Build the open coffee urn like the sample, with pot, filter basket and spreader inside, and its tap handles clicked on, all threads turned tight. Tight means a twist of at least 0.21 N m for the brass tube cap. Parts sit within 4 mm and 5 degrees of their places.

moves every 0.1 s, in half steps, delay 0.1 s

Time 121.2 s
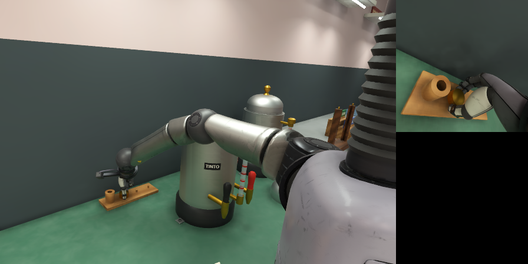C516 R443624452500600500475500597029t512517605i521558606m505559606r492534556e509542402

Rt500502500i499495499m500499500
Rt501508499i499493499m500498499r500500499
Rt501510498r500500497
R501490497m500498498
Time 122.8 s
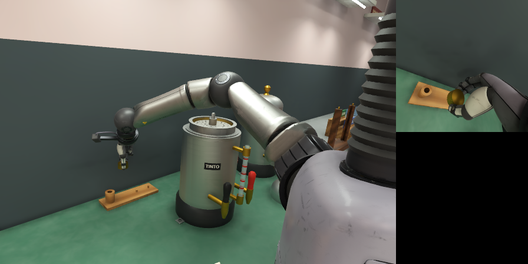C516 R446587441500600500475500597026t512517604i520556606m505556605r492535548e523517405

R526398406i499493498r500501499
R527406399
R530414391
R532422385
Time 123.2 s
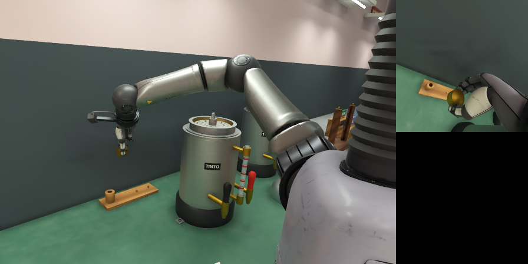C516 R450570426499600500475500597026t512517604i521556606m505556605r491536547e530506403

R532430381
R532438376
R533446374
R533452369
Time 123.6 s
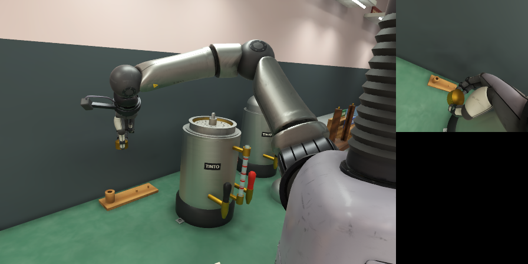C516 R455558407499600500475500597026t512517604i521556606m505556605r492536547e535498398

R535460368
R534466371
R532474381
R529480393
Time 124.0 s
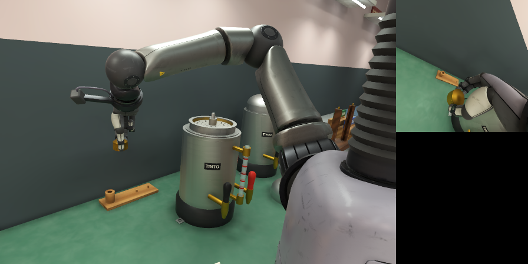C516 R461551385500600500475499597026t512517604i521556606m505556605r492536547e536491391

R525486408e484486472
R518490431e483498488
R510494460e486504498
hold
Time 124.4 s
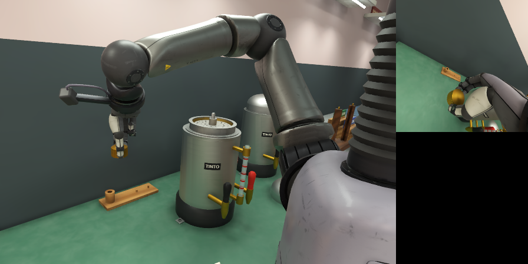C516 R465548369500600500475499597026t512517604i521556606m505556605r492536547e534488386

hold
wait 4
R499500498
hold
hold
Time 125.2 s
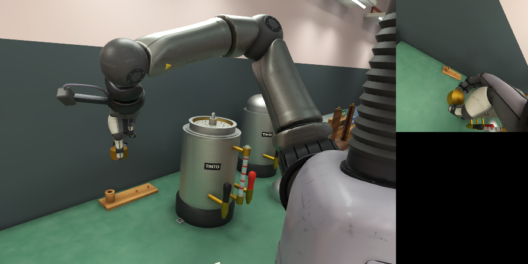C516 R466548367500600500475500597026t512517604i521556606m505556605r492536547e533488386

B500500497
B499500490
B497500478
B496501466
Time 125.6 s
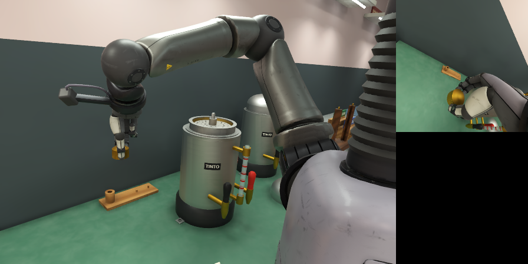C516 R467548369500600500477500597026t512517604i521556606m505556605r492536547e534488387

B495501455
B494501445
B493501436
B492502429
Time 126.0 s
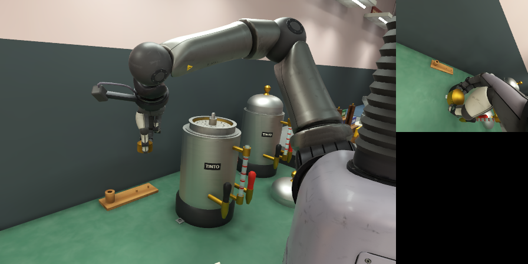C516 R479548381500600500491500600026t512517604i521556606m505556605r492536547e546488389

B492502424
B491502421
B491502419
B491502419
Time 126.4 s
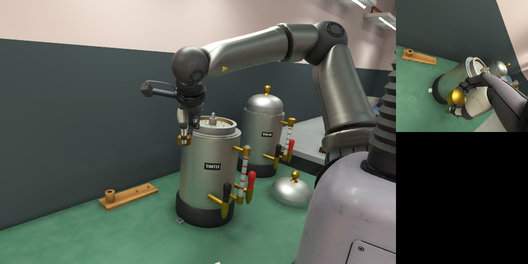C516 R501548396500600500513500599026t512517604i521556606m505556605r492536547e567488389

B491502420
R498498496 B492501424
B492501429
B493501437
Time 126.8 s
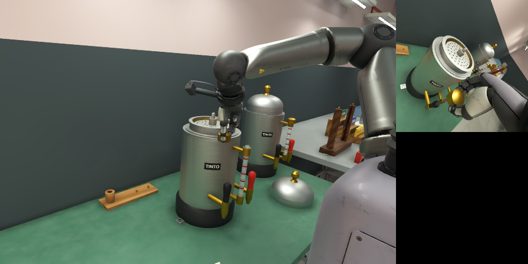C516 R526548407500600500535500594026t512517604i521556606m505556605r492536547e590488384

B494502445
B495501455
B496501465
B498500477
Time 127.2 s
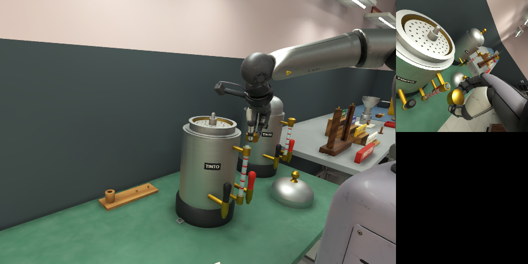C516 R544548410500600500549500587026t512517604i521556606m505556605r492536547e605488378

B499500489
Rt501510498i499494499m500498499
Rt501509499
Rt501510498
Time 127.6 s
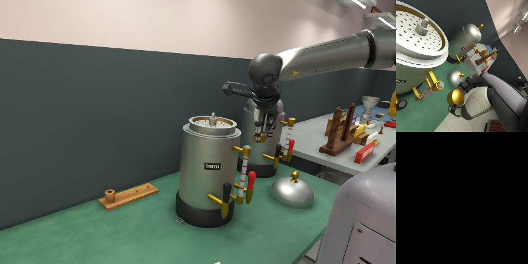C516 R548548410500600500551500586026t512517604i521557606m505556605r492536547e609488376

Rt501511498i499493498m500497499
hold
hold
R493502508
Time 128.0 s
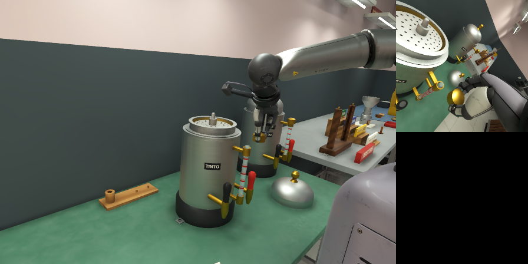C516 R548548410500600500551500586026t512518604i521557606m505556605r492536547e609488376

R488506517
R482510526
R477512531
R476514534
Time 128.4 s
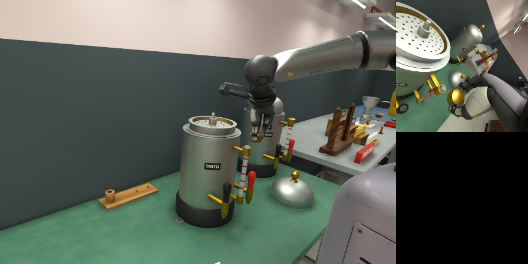C516 R546549413500600500551500586026t512518604i521557606m505556605r492536547e607489377

R476514534
R483510524
hold
hold
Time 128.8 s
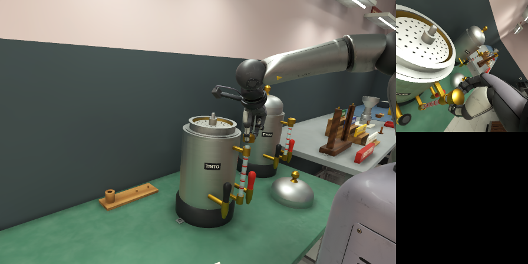C516 R542551419500600500551500586026t512518604i521557606m505556605r492536547e602490379

R499498498
hold
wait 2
R500506500t502516496i498491497m500495498
R500514500t502517496i498490497m500494498
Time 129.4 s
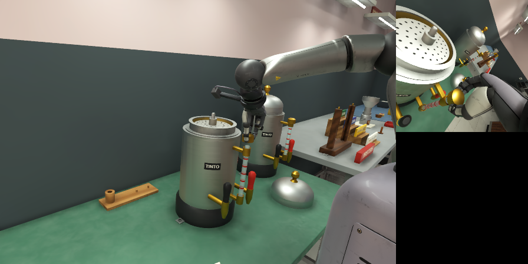C516 R542552419500600500551500586026t512518604i521557606m505556605r492536547e602490380

R502522499
R499526498t502517496i499489498
R499526498
R499522498t501512497i499491498m500496499
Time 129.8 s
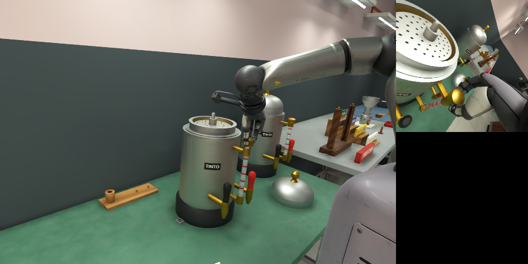C516 R543555419500600500551500586026t512518604i521557606m505556605r492536547e602491380

hold
R499506498500506500500
R499500498500544500500t502513498i498492498
R498500496500588500500
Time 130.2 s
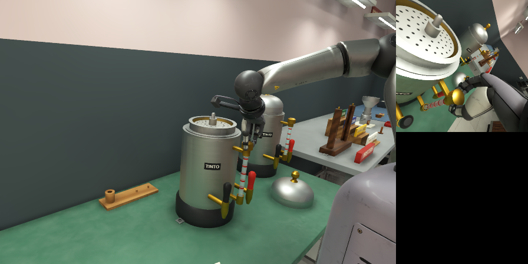C516 R543558419500600500553500585026t511518604i521556606m505556605r492536547e601492381

R498500496500624500500
R498500496500636500500t503514497
R498500496500640500500t504516497i498491498m500495499
R498500496499640498500t504517496
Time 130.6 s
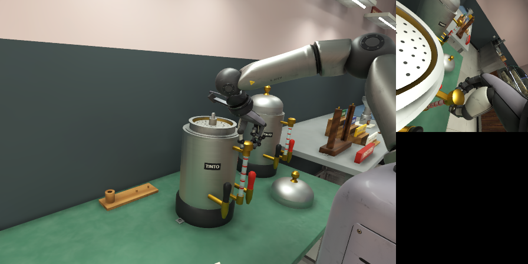C516 R543558419499600500595501533026t511517604i521556606m505556605r492536547e589493382

R496500497499640498500t505518495i498490497m500494498
R496500497499640498500
R497500499500640500500t504517496
R497500499502640499500
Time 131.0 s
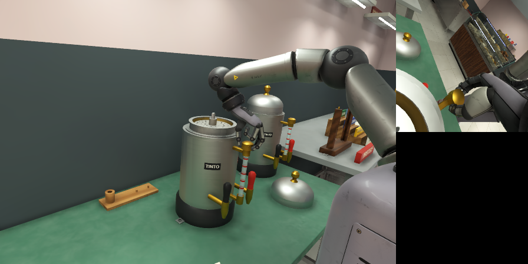C516 R542558419500600500588500453025t512518604i520556606m505556605r492536547e579500386

R498500501500640500500e542530533
R498500501500640500500e575534542
R498500501501640502500e607538544
R500500500500640500500e628542537
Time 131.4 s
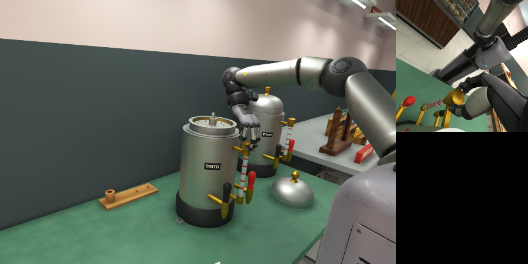C516 R542558419500600500527500404025t512518604i520556606m505556605r492536547e584505391

R500500500500642500500e640546524
R500500500501642502500e646550513
R501500502501642502500e643548498
R501498502501640502500
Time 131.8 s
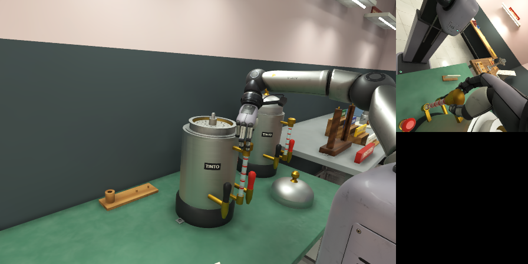C516 R541558419501600500449501414025t511518604i520556606m505556605r492536547e605512396

R501498502501640502500
R500498500502638504500
R502498499502622504500t505517496
R501498497502606504500
